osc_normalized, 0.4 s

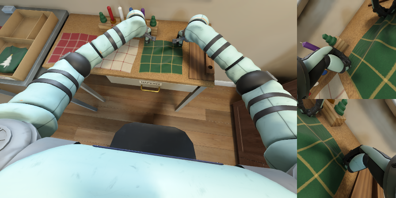R 672 -93 771, 0 0 -100, 99 17 0, 0, tips 13 42 99, 18 51 103, 4 52 102. L 677 91 772, 0 0 -100, -98 17 0, 1, tips 12 -38 102, 17 -48 104, 3 -55 104. Base. Head 7 59. Camera 168 9 1258, 31 6 -95, 12 -99 -3

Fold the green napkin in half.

[0.002, -0.001, -0.002, 0.000, 0.000, 0.000, 1.00, 0.005, 0.023, -0.003, -0.006, -0.022, -0.001, -0.004, -0.021, 0.001, 0.002, -0.001, -0.001, 0.000, 0.000, 0.000, 1.00, -0.002, -0.033, 0.001, -0.001, 0.037, 0.000, 0.000, 0.032, 0.001, 0.000, 0.000, 0.000, 0.000, 0.000]
